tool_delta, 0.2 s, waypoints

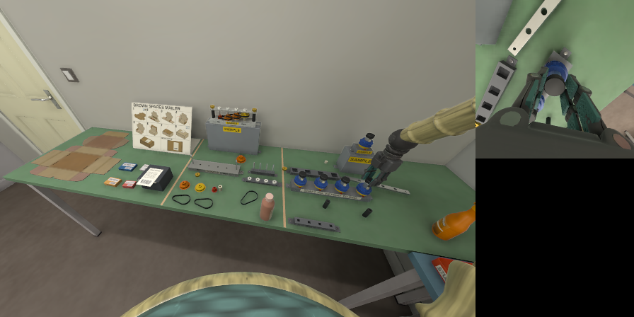R 650 577 521, 0 100 0, 14 0 -99, 34. Base. Camera 1576, 0 65 76, 100 0 0

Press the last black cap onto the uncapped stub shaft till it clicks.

R500500506500500500466 B500500500
